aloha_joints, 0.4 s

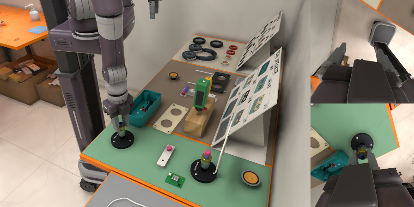R joints 50 26 58 100 1 -4 -14, 217 -378 882, 0 0 -100, -61 -79 0, 31. L joints 60 3 32 128 0 17 -60, 182 399 1052, 0 0 -100, 0 -100 0, 94. Torso joints 832. Base. Camera 461 -959 1462, -15 77 -61, 98 20 0
[1.045, 0.060, 0.552, 2.225, -0.004, 0.304, -1.042, 1.00, 0.879, 0.456, 1.020, 1.741, 0.013, -0.078, -0.236, 0.32, 0.832, 0.000, 0.000, 0.000]

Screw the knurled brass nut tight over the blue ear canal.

[1.044, 0.059, 0.551, 2.226, -0.005, 0.305, -1.040, 1.00, 0.886, 0.291, 1.263, 1.570, 0.195, 0.013, 0.546, 0.22, 0.832, 0.000, 0.000, 0.000]
